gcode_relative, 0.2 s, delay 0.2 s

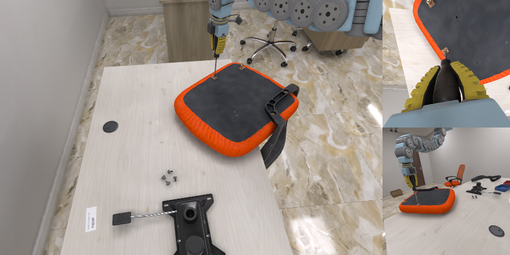R 789 94 234, 0 1 -100, -100 1 0, 17. Base. Camera -19 592 854, 57 -26 -78, -43 -90 -2

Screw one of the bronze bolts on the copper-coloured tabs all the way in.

G91 G1 X0.0 Y0.0 Z0.0 A-0.3 B0.2 C-24.4 S4.3
